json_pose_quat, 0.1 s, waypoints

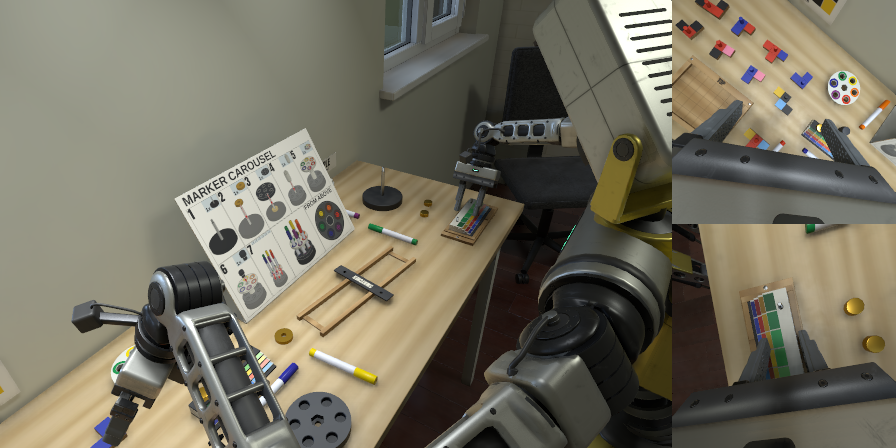R 425 -451 41, -3 47 -88, 100 6 0, 41. L 491 478 222, 43 25 -87, 50 -87 0, 110. Base. Camera 46 621 732, 51 -66 -56, -80 -60 -3
{"right": {"position": [0.425, -0.451, 0.041], "rotation": [0.176, -0.667, -0.705, -0.165], "gripper": 0.041}, "left": {"position": [0.491, 0.478, 0.222], "rotation": [0.068, -0.933, -0.249, -0.251], "gripper": 0.110}, "base": [0.000, 0.000, 0.000]}

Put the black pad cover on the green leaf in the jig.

{"right": {"position": [0.429, -0.423, 0.081], "rotation": [0.167, -0.710, -0.660, -0.179], "gripper": 0.042}, "left": {"rotation": [0.068, -0.934, -0.248, -0.250]}, "base": [0.001, 0.000, 0.000]}
